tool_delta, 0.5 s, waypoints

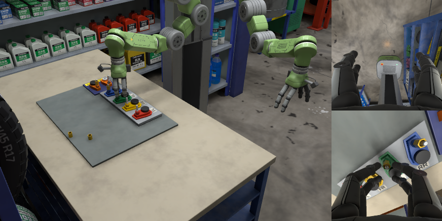R -216 750 1281, 0 100 0, -9 0 100, 24, tips 18 -20 146, 18 20 146, -18 20 146, -18 -20 146. L 533 750 1176, 0 100 0, -86 0 -51, 126, tips 18 74 147, 18 -74 147, -18 -74 147, -18 74 147. Base. Camera 826, -1 55 83, 100 1 0

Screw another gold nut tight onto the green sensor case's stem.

R501504500500500478476t500509500i500493500m500493500r500508500 L500500500500500500500 B500500500
